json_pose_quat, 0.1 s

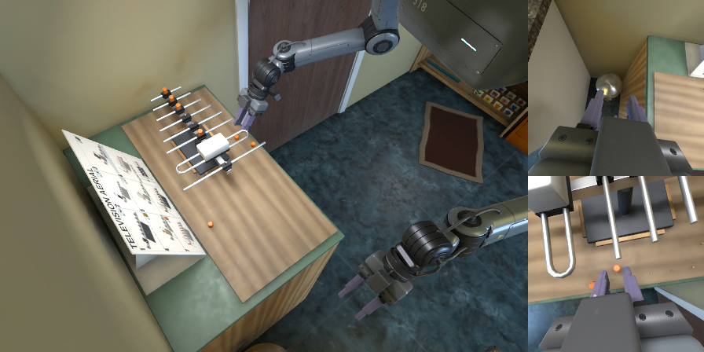R 359 -355 71, 49 11 -86, 22 -98 0, 28. L 371 317 207, 63 11 -77, 17 -99 0, 44. Base. Camera 642 371 967, -25 -48 -84, -91 42 4
{"right": {"position": [0.359, -0.355, 0.071], "rotation": [0.029, -0.960, -0.106, -0.258], "gripper": 0.028}, "left": {"position": [0.371, 0.317, 0.207], "rotation": [0.029, -0.937, -0.080, -0.340], "gripper": 0.044}, "base": [0.000, 0.000, 0.000]}

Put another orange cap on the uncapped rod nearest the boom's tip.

{"right": {"position": [0.366, -0.354, 0.060]}}
